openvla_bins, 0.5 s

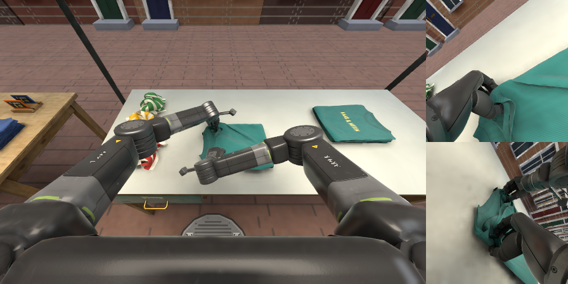R 21 96 687, 31 46 84, -3 -87 49, 26, tips 15 24 124, 20 70 125, 4 61 126, -13 59 122, -28 91 109. L 20 -86 818, 11 63 77, -1 77 -63, 22, tips 15 -24 125, 21 -59 125, 4 -64 125, -13 -59 122, -28 -59 109. Base. Head 0 54. Camera 1434, 0 -58 -81

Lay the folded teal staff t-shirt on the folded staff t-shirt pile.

128 125 131 128 128 128 34 128 133 128 128 125 128 128 123 128 128 121 128 128 128 128 128 131 125 128 128 128 0 128 124 128 128 134 128 128 134 128 128 135 128 129 135 128 128 128 128 128 128
